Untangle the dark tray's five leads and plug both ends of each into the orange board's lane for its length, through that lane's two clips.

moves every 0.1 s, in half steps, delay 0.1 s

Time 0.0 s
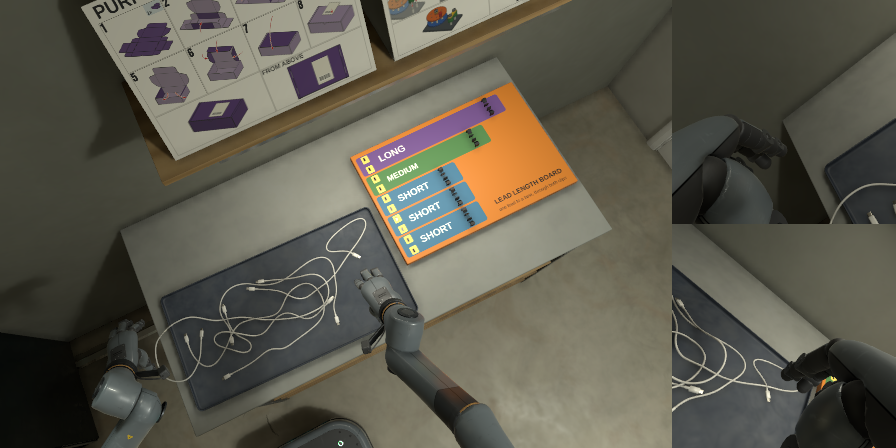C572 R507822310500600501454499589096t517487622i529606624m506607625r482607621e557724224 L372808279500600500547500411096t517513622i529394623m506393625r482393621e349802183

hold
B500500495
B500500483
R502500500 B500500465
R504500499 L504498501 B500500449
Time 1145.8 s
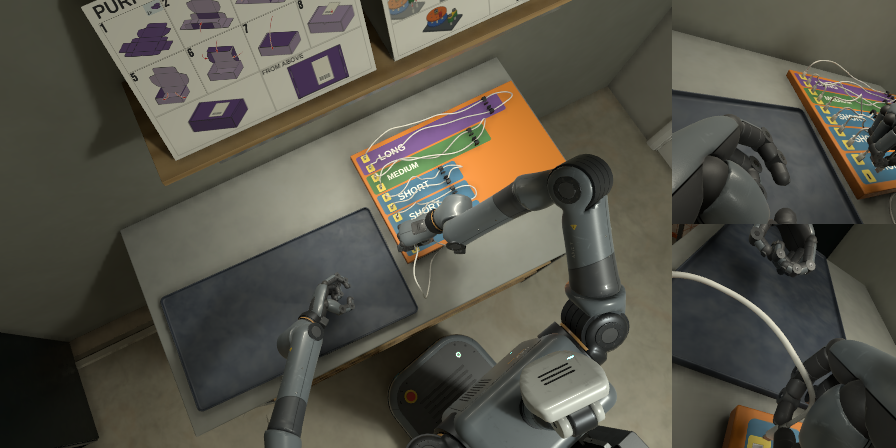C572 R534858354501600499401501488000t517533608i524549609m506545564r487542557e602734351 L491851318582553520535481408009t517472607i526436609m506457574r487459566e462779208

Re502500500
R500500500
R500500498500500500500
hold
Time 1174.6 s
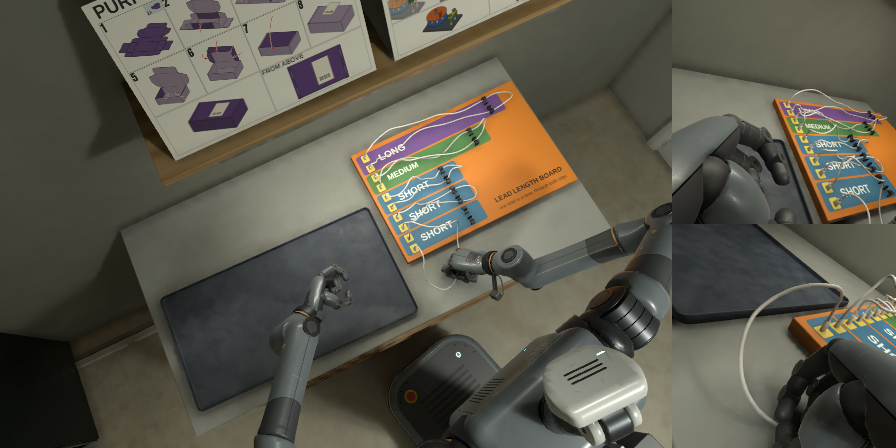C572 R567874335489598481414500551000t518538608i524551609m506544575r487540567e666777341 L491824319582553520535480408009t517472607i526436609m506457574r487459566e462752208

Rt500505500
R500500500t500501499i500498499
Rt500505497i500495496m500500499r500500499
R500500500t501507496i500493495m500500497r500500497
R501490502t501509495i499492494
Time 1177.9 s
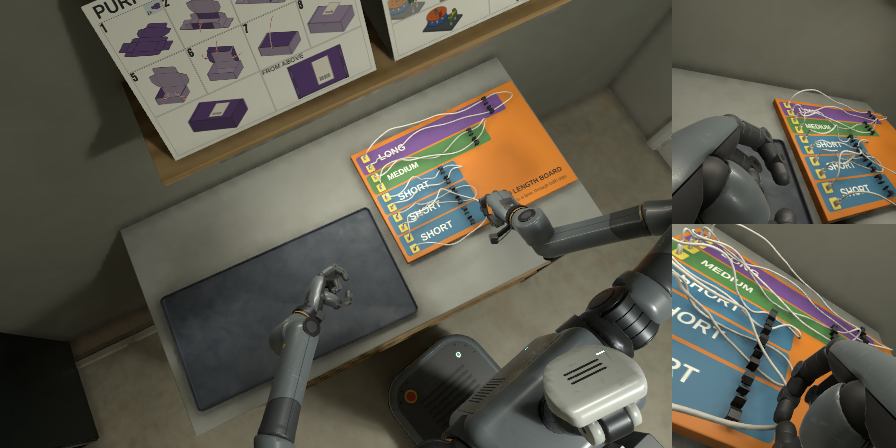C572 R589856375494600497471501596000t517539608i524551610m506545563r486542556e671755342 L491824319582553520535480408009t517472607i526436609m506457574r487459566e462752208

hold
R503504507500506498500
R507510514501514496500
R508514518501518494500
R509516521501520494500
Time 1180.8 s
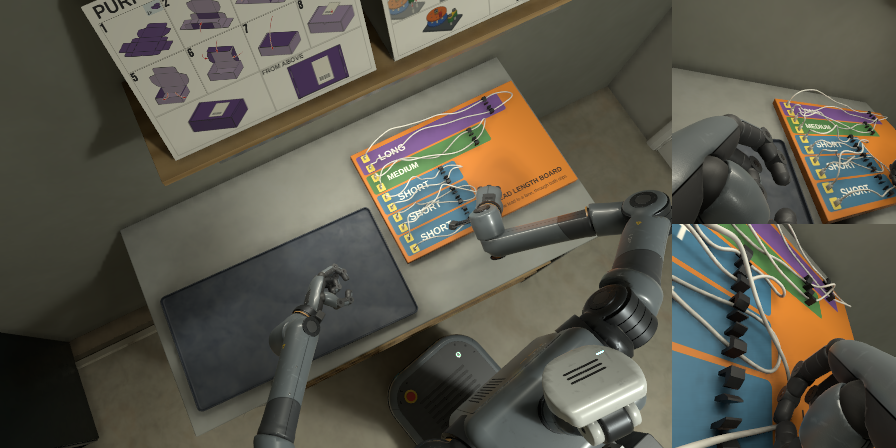C572 R591867383530595496510501600000t517539608i524551610m506545563r486542556e655779349 L491824319582553520535480408009t517472607i526436609m506457574r487459566e462752208

hold
R502500500501496506500 L524506510493508504500t500499500i500501499
R504500501501494515500 L552514523485518511500t501495499i500505498m500500499r500500499
R506500501499492522500 L578520535478528515500t500499500i500502500m500499500r500501500
R508500502498492526500 L593524543473532518500t500495498i499504498m500500498r500500499
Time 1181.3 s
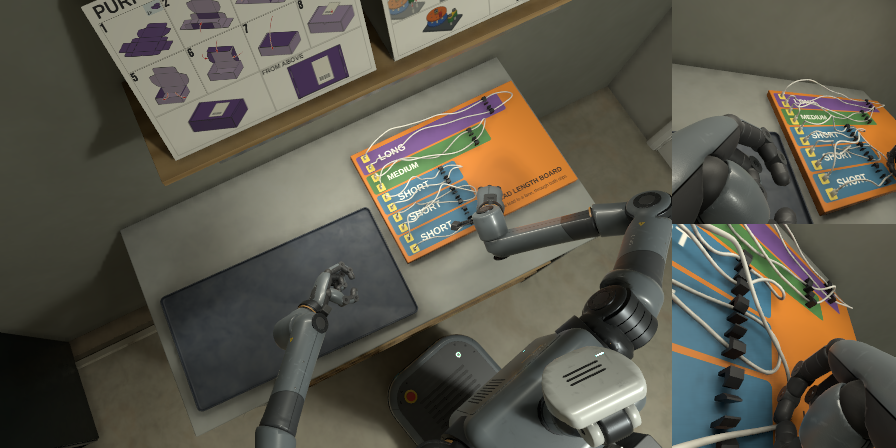C572 R591867383525597497507501600000t517539608i524551610m506545563r486542556e657777348 L496825320581557511529477407007t518471607i525437608m506457574r487459566e461751214

R507500504499492529500 L598526548476524525500t499501501i500499501m500500501r500500501e508460629
R506500501499490529500 L595524549485516529500r500500501e524438633
R504498501500490527500 L587518549493508529500t500502501e536438624
R504498501500492525500 L581516548495502528500e540464602
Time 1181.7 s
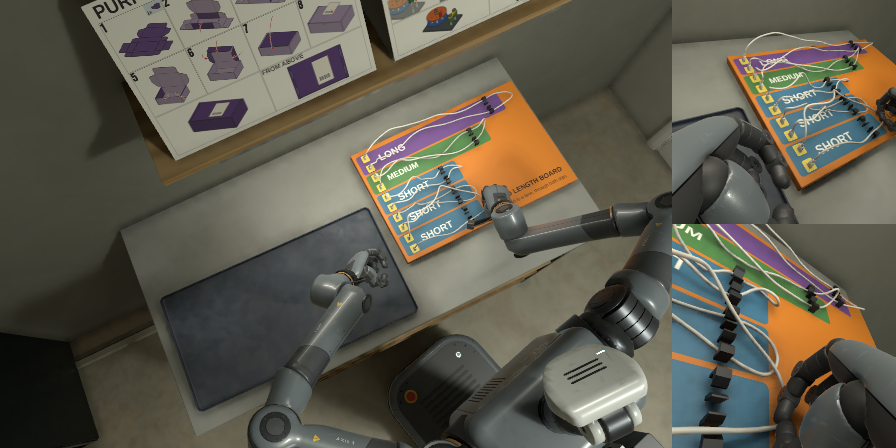C572 R592867384505600497500503600000t517539608i524551610m506545563r486542556e665770345 L517831330570570486517465408005t517469607i525439608m506457574r487460566e463742241

R506500501500492525500 L583514548502498527500i500499500e528516572
R506500501500492525500 L584516555506494526500e522556556
R504500501499492522500 L581516558513488522500e523584549
R504502501500494516500 L576518559521482517500e526594539
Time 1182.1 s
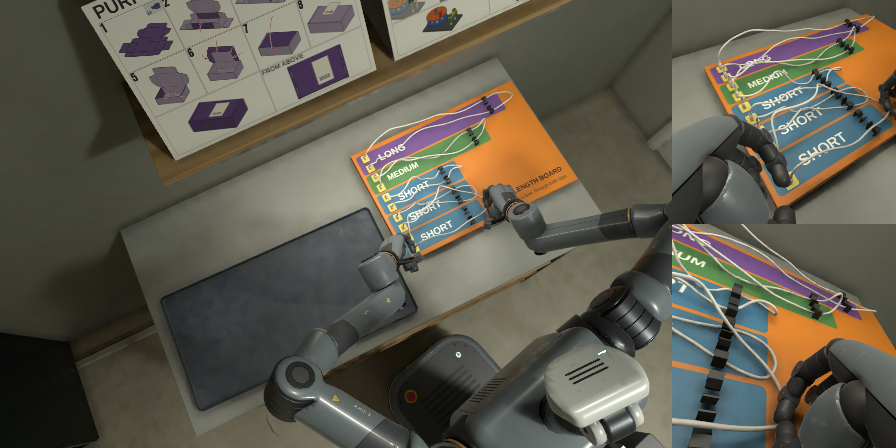C572 R592867384487599497493502600000t517539608i524551609m506545563r486542556e670765342 L535835341554583486524469408006t517470607i525437609m506457575r487460567e471743259

R502500500500498510500 L571516558523480514500
L567520555523480514500
L559530547522482509500
L548536538519484505500e546578521
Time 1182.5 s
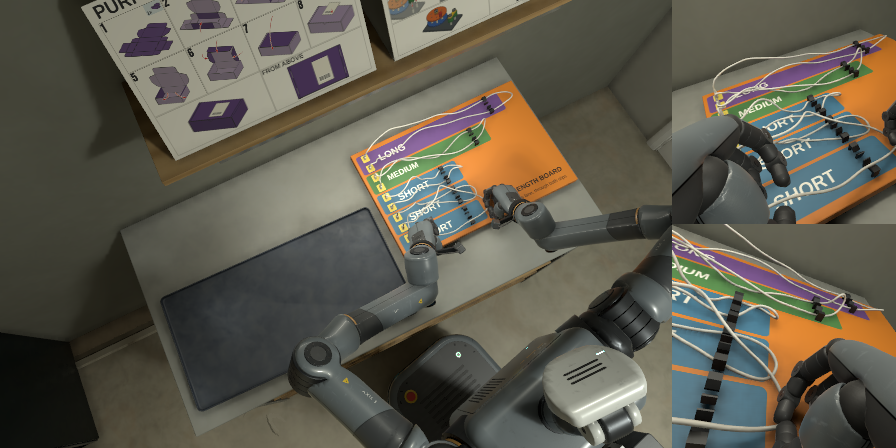C572 R592867384479598497490501600000t517539608i524551609m506545563r486542556e672764340 L549839352545589502536484408007t517470607i525437609m506456575r487460567e478762269

L536538531516486502500e543562516
L527536525512490501500
L515524514508494500500
hold
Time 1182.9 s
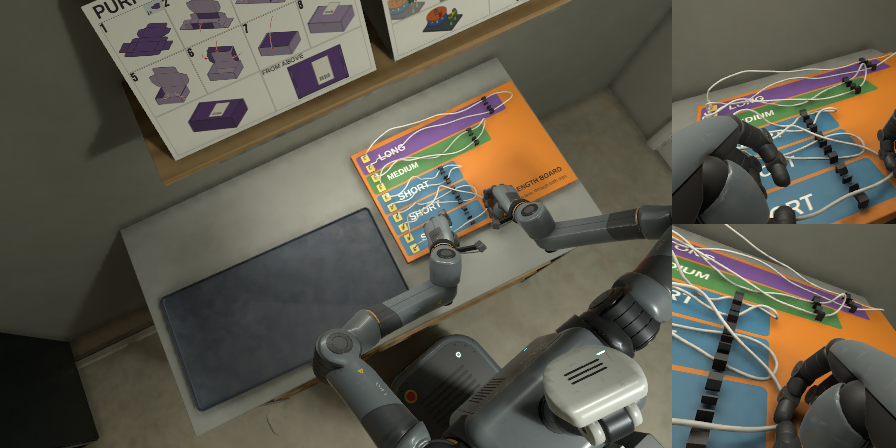C572 R592867384479598497490501600000t517539608i524551609m506545563r486542556e672764340 L560848361540590519547499411007t517470607i525437609m506456575r487460567e488775273

hold
L498500500
hold
L501506502
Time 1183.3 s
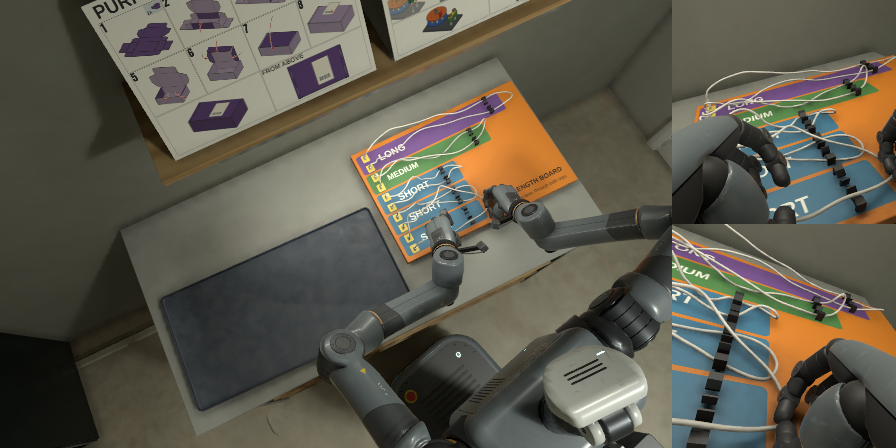C572 R592867384479598497490501600000t517539608i524551609m506545563r486542556e672764340 L560849362540589521548500412007t517470607i525437609m506456575r487460567e489777273

L510524509
L517540514
L519542515
L516536512e529520509
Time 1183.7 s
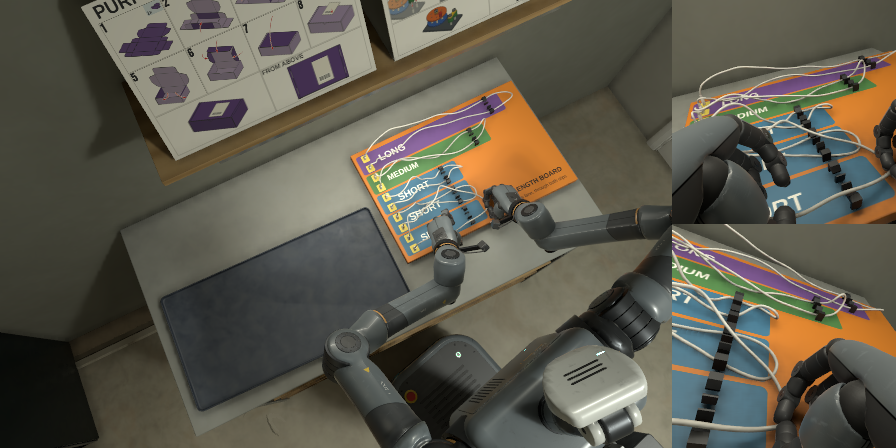C572 R592867384479598497490501600000t517539608i524551609m506545563r486542556e672764340 L562854364540589521547500412007t517470607i525437609m506456575r487460567e493781274

L513530507e525516508
L509524504e519514505
L506514501
hold
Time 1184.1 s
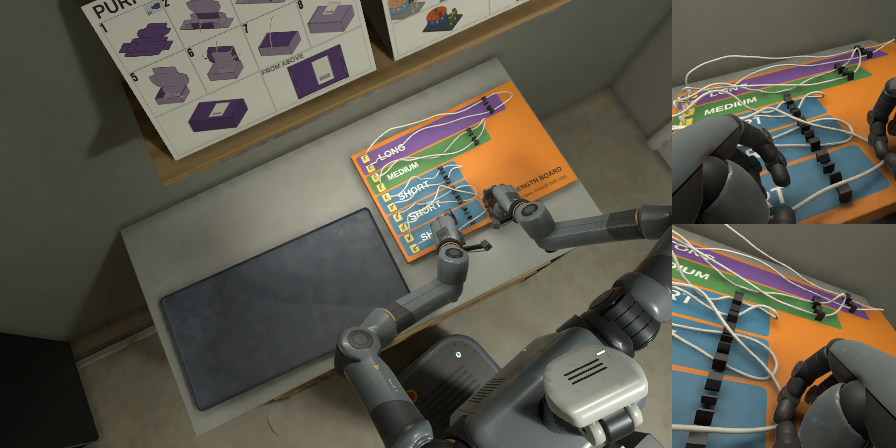C572 R592867384479598497491501600000t517539608i524551609m506545563r486542556e672764340 L565861366540589521548500412007t517470607i525437609m506456575r487460567e498785275

hold
L502504499
L505510497t500497500i500502500
L505508497t500495500i500505500
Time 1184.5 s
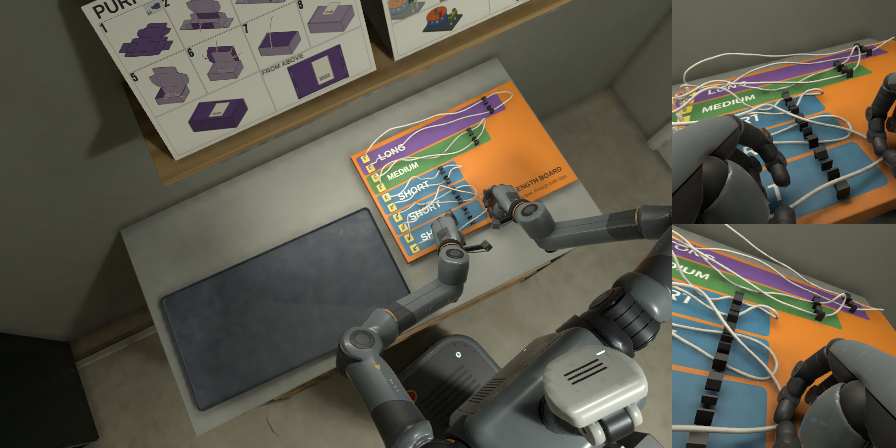C572 R592867384479598497491501600000t517539608i524551609m506545563r486542556e672764340 L566862366540589521548500412007t517470607i525437609m506456575r487460567e499786275

hold
Li500505500
Lt500498500i500505500
Lt500498500i500505500
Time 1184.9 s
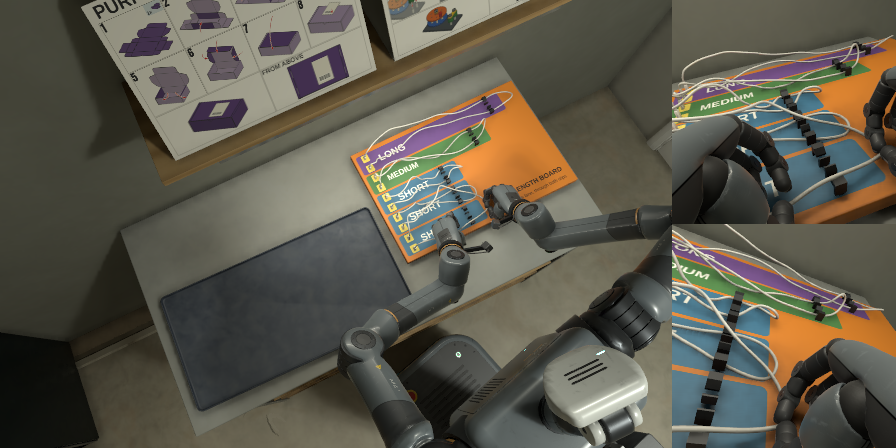C572 R592867384479598497490501600000t517539608i524551609m506545563r486542556e672764340 L566863365540589521548500412000t517465607i525442609m506456575r487460567e499786275

Lt500497500i500505500
Lt500497500i500505500
Lt500496500i500505499
Lt500496500i500505499
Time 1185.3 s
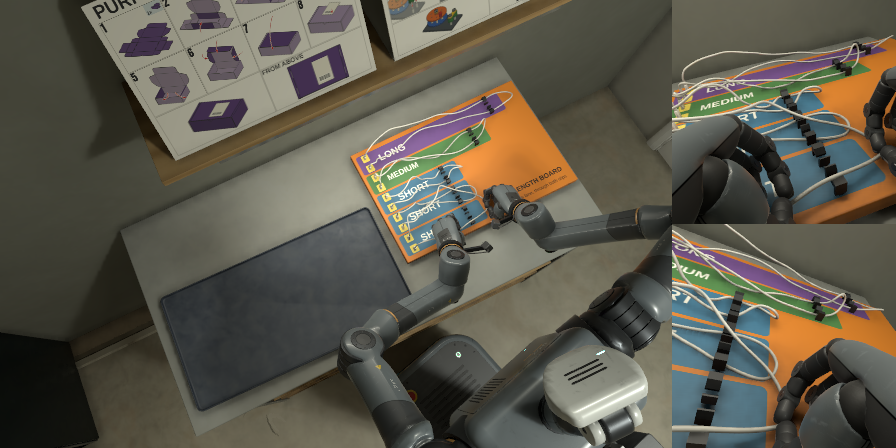C572 R592867384479598497490501600000t517539608i524551609m506545563r486542556e672764340 L566863365540589521548500412000t517462608i524449609m506456575r487460567e499786275

Lt500496500
Lt500495500
Lt500495499
Lt501494499
Lt501493499
Lt501496497i500504497r500500499
Lt502494496i500507495m500500497r500500497
Lt502492494i499509493
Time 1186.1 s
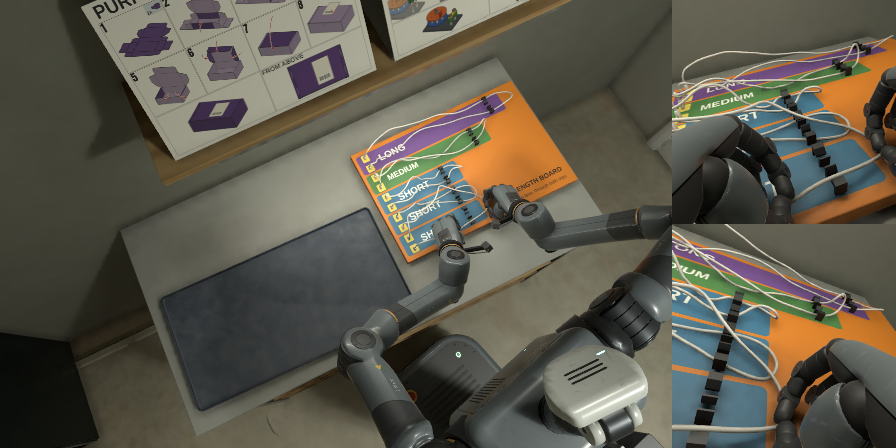C572 R592867384479598497490501600000t517539608i524551609m506545563r486542556e672764340 L566863365540589521548500412000t516459609i524450610m506456575r487460566e499786275

Li499509494m500500497r500500497
Lm500500497r500500497
Lt502492496m500500497r500500497
Lm500500497r500500497
Lm500500497r500500497
Lm500500497
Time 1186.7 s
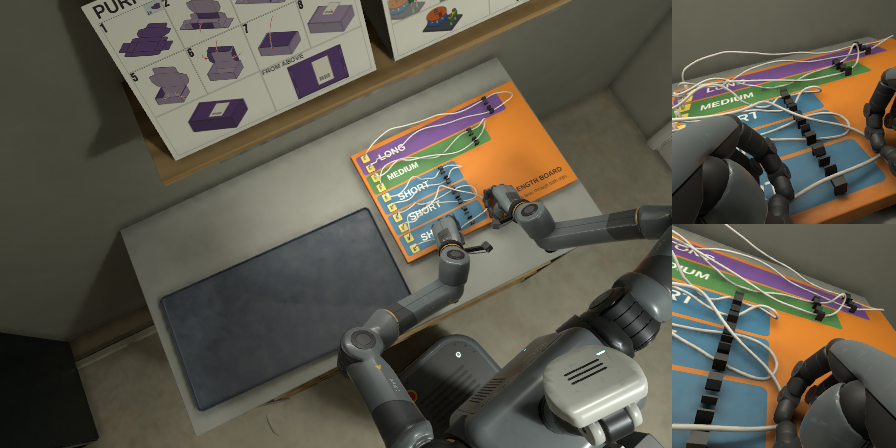C572 R592867384479598497490501600000t517539608i524551609m506545563r486542556e672764340 L566863365540589521548500412000t516458607i524451609m506456569r487460561e499786275

Lm500500497r500499497
Lm500500497
hold
Lm500499498r500499499
Lr500499499
Lm500499499r500499499
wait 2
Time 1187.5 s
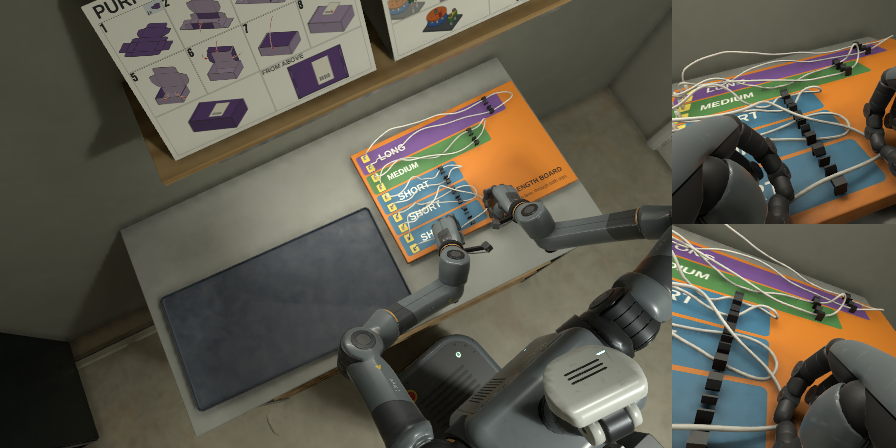C572 R592867384479598497490501600000t517539608i524551609m506545563r486542556e672764340 L566863365540589521548500412000t516458607i524451609m506455563r486457556e499786275

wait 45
R503500497 L497502505
R503500495 L493504513
L492504517
L492502515
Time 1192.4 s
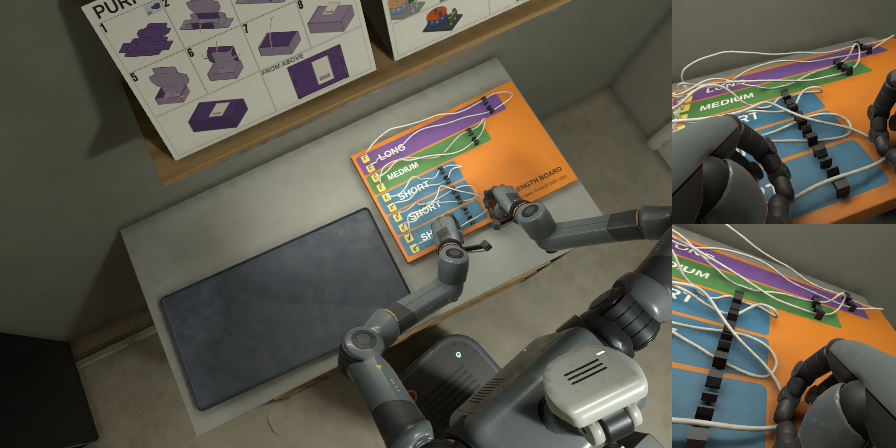C572 R593867383479598497491501600000t517539608i524551609m506545563r486542556e672764340 L566863367540589521548500412000t516458607i524451609m506455563r486457556e500786275

L496500509
hold
hold
hold
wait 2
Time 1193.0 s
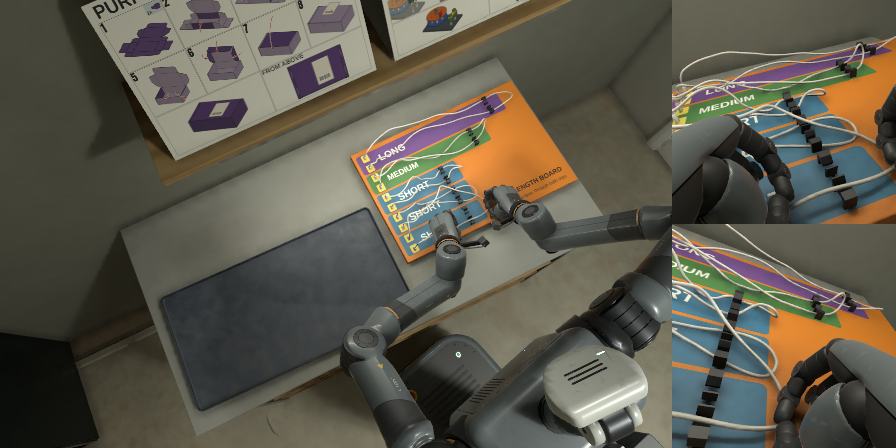C572 R593867383479598497490501600000t517539608i524551609m506545563r486542556e672764340 L565863369540589521548500412000t516458607i524451609m506455563r486457556e501786276

hold
hold
hold
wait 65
R504502501 L500506502
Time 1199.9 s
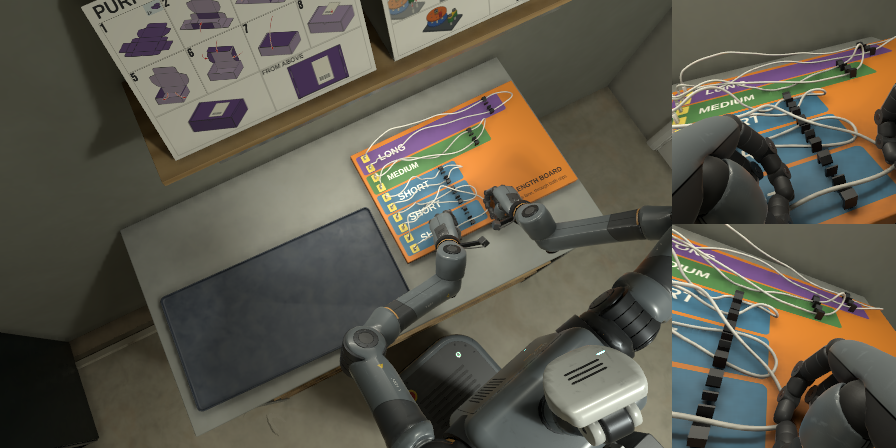C572 R593867383479598497490501600000t517539608i524551609m506545563r486542556e672764340 L565863369540589521548500412000t516458607i524451609m506455563r486457556e501786276

R506504501 L499512504
L500514502
L498512501
hold
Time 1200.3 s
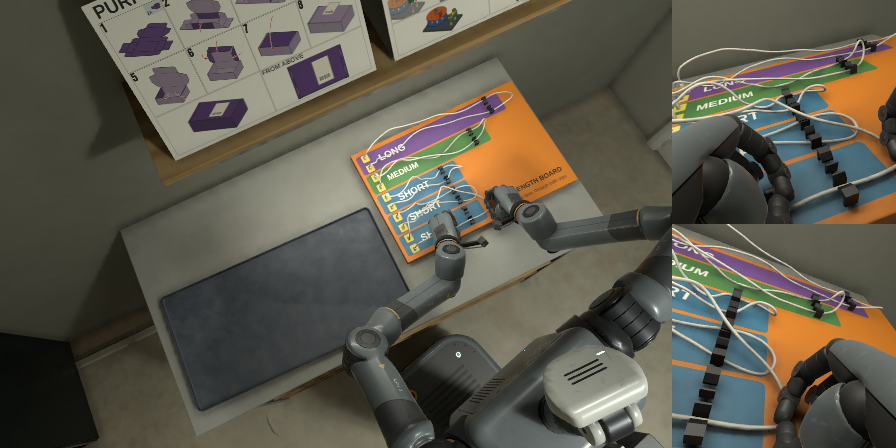C572 R593868383479598497490501600000t517539608i524550609m506545563r486542556e672764340 L565866369540589521547500412000t516458607i524451609m506455563r486457556e502788275

L500502500
hold
hold
hold
